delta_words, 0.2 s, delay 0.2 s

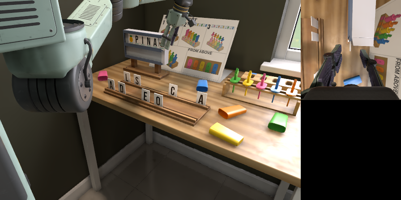R 80 242 987, -27 94 20, 58 0 81, 46. Camera 426, -1 48 88, 100 2 0

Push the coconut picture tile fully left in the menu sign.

R right 27 down 14 tipaway 4 cw 1 tipleft 6 open 1
